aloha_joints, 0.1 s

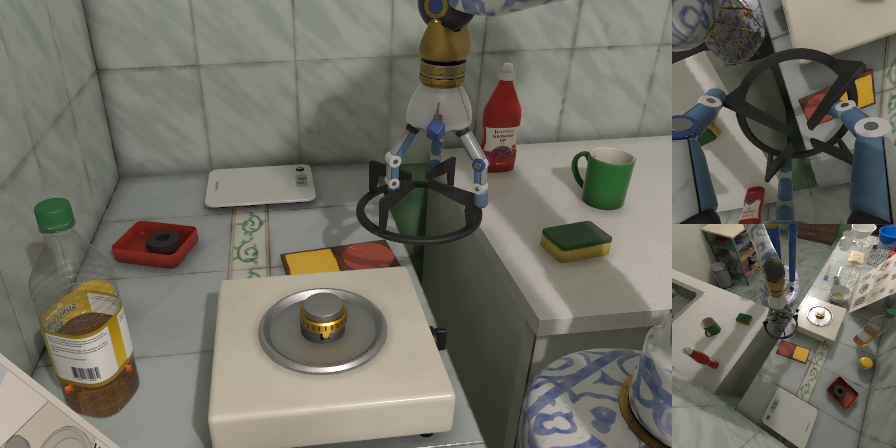R joints 45 13 65 103 -13 72 8, 447 74 162, 1 0 -100, 97 25 1, 111, tips 0 -77 145, 48 30 148, -48 30 148. Torso joints 504. Camera -135 630 552, 72 -48 -50, -56 -83 -1
[0.789, 0.229, 1.127, 1.790, -0.218, 1.252, 0.140, 0.78, 0.000, -0.077, 0.145, 0.048, 0.030, 0.148, -0.048, 0.030, 0.148, 0.504]

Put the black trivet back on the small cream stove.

[0.687, 0.210, 1.148, 1.776, -0.193, 1.273, 0.235, 0.67, 0.000, -0.049, 0.149, 0.047, 0.012, 0.147, -0.048, 0.012, 0.147, 0.504]
